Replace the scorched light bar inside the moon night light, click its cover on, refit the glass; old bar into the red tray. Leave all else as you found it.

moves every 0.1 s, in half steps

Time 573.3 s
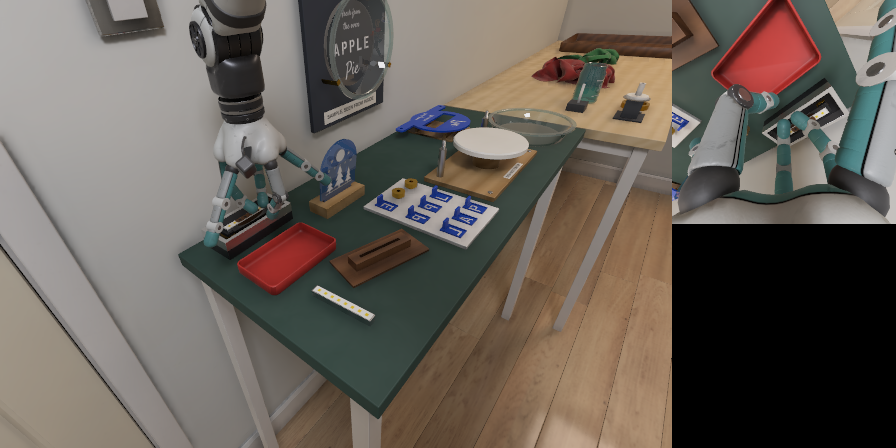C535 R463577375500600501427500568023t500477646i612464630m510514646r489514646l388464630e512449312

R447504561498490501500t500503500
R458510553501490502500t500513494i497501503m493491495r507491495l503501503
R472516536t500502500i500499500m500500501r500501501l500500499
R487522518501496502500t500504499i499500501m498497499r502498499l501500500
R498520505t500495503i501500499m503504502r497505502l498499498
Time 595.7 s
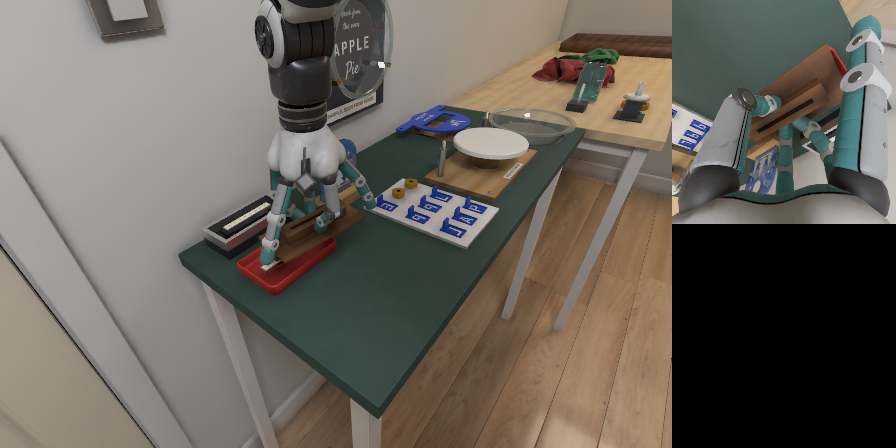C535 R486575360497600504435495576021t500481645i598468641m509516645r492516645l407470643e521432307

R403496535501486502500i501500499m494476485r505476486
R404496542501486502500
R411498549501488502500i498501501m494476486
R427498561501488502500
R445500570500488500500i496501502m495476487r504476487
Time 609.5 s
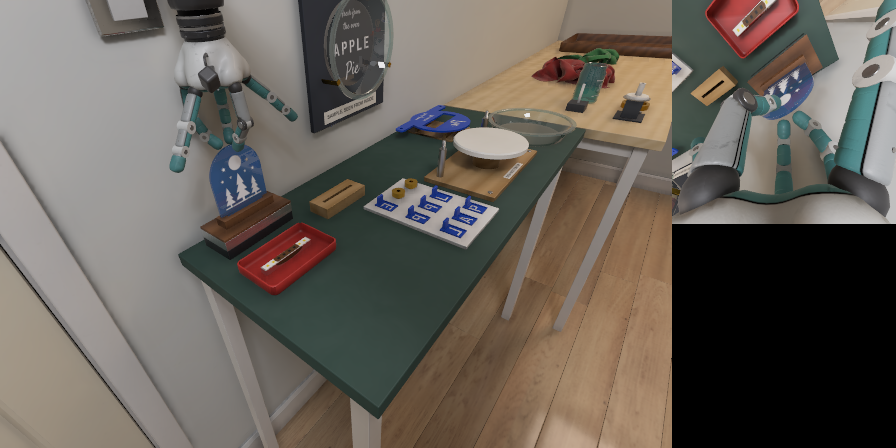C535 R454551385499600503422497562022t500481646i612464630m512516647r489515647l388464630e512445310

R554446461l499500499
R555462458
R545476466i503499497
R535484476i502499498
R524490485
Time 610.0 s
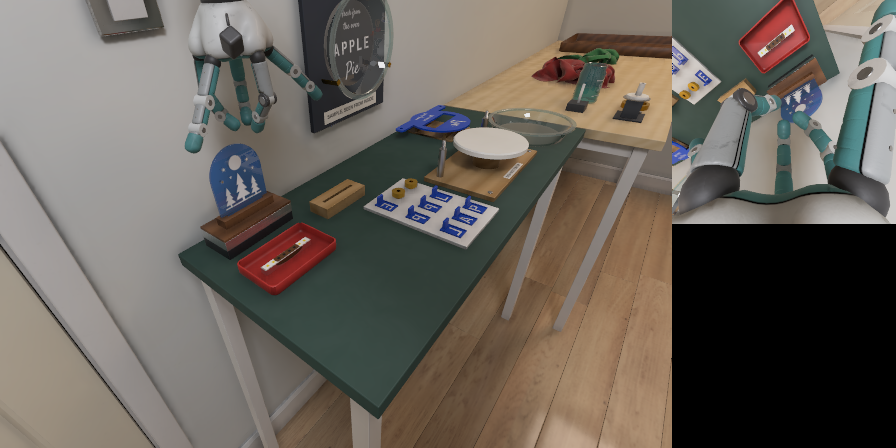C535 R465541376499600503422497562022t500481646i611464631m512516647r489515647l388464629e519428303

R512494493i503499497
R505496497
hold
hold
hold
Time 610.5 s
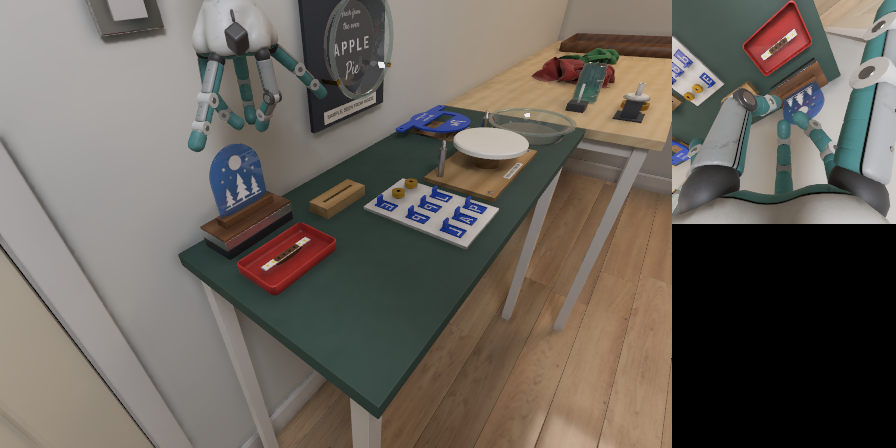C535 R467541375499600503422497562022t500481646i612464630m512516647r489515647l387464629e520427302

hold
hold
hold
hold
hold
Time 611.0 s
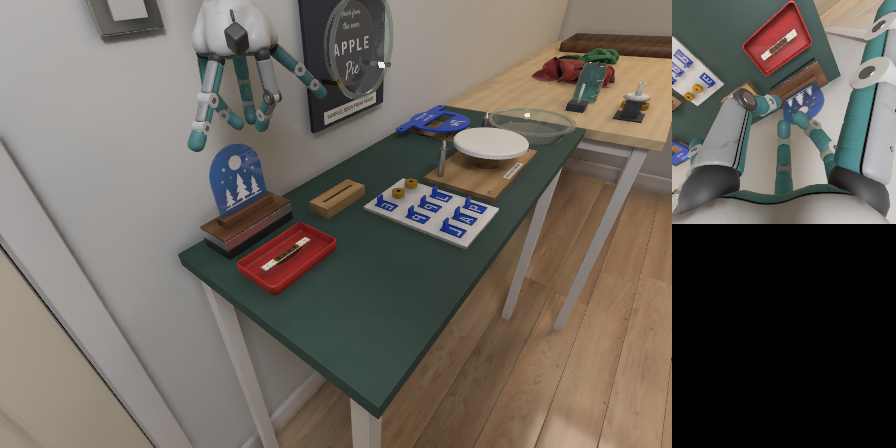C535 R467541375499600503422497562022t500481646i612464630m512516647r489515647l387464629e520427302

done
